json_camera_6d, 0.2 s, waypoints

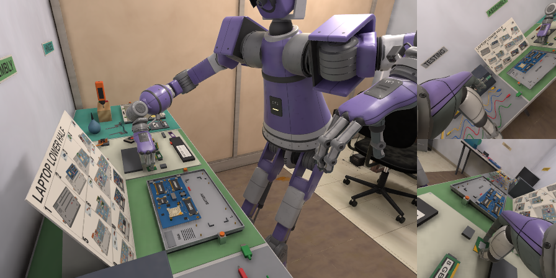R -227 106 984, 0 91 42, 40 39 -83, 9, tips 15 28 124, 16 61 126, 6 44 71, -10 40 63. L 246 29 433, 1 90 43, 98 -9 17, 96, tips 15 12 123, 21 -106 124, 4 -106 125, -13 -107 122. Base. Camera 528, -1 -90 -43
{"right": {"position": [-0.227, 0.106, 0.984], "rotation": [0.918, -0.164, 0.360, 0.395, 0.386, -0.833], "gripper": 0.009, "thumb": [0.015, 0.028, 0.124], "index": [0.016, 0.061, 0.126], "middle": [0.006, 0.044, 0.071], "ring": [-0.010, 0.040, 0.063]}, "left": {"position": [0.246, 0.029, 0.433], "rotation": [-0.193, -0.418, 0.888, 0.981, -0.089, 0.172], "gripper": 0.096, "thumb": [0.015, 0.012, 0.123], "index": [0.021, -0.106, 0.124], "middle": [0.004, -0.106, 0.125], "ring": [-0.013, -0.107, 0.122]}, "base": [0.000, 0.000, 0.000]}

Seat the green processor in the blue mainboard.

{"right": {"position": [-0.227, 0.093, 0.979], "rotation": [0.918, -0.175, 0.355, 0.396, 0.388, -0.832], "gripper": 0.000, "thumb": [0.017, 0.042, 0.121], "index": [0.018, 0.049, 0.121], "middle": [0.006, 0.044, 0.067], "ring": [-0.010, 0.041, 0.059]}, "left": {"position": [0.245, 0.029, 0.433], "rotation": [-0.194, -0.417, 0.888, 0.981, -0.090, 0.172], "gripper": 0.096, "thumb": [0.015, 0.012, 0.123], "index": [0.021, -0.106, 0.124], "middle": [0.004, -0.106, 0.125], "ring": [-0.013, -0.107, 0.122]}, "base": [0.001, 0.000, 0.000]}
